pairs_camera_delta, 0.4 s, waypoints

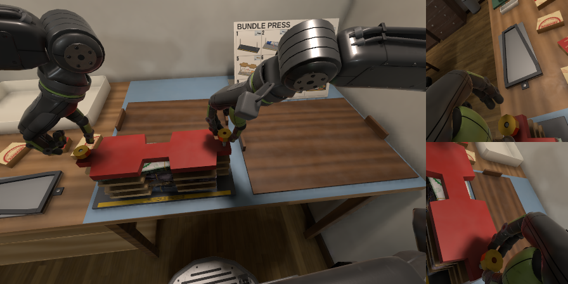R 28 -21 415, -1 65 76, -77 -49 42, 23, tips 15 28 125, 24 66 126, 6 65 125, -10 43 56, -22 42 51. L -303 2 397, 0 64 77, 94 -27 23, 46, tips 15 -16 124, 24 -77 125, 6 -77 125, -10 -40 66, -22 -39 60. Base. Head -10 49. Camera 494, 0 -65 -76

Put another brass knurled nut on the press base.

R: position x=+1 y=+2 z=+6 grip=-14 thumb thumb_x=+2 thumb_y=+17 thumb_z=-5 index index_x=-2 index_y=-11 index_z=-3 middle middle_x=+0 middle_y=-6 middle_z=-2 ring ring_x=+0 ring_y=+0 ring_z=-1 little little_x=+0 little_y=+0 little_z=+0 | L: position x=+3 y=+6 z=+3 grip=+1 thumb thumb_x=+0 thumb_y=+0 thumb_z=+0 index index_x=+0 index_y=-1 index_z=+0 middle middle_x=+0 middle_y=+0 middle_z=+0 ring ring_x=+0 ring_y=+0 ring_z=+0 little little_x=+1 little_y=+0 little_z=+0 | base forward=+0 left=+0 turn_left=+0.0
